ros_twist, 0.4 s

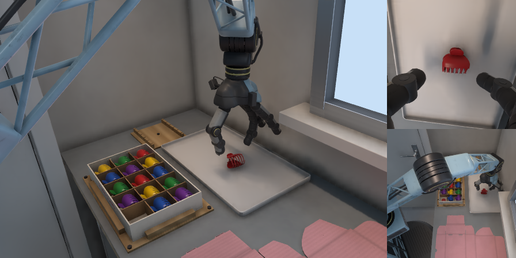R 768 -94 83, -8 4 -100, 87 -48 -8, 69, tips 0 -48 176, 30 125 157, 0 45 178, -30 124 157. Base. Camera 47 -392 527, 77 45 -46, 47 -88 -8

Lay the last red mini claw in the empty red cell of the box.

twist: {linear: {x: 0.019, y: 0.008, z: -0.081}, angular: {x: 0.00, y: 0.00, z: -0.05}}
gripper: {position: 0.057}
thumb: {thumb_x: 0.000, thumb_y: 0.015, thumb_z: -0.001}
index: {index_x: 0.000, index_y: 0.000, index_z: 0.000}
middle: {middle_x: 0.000, middle_y: -0.017, middle_z: 0.001}
ring: {ring_x: 0.000, ring_y: 0.000, ring_z: 0.000}
cmd_vel: {linear: {x: 0.000, y: 0.000}, angular: {z: 0.000}}
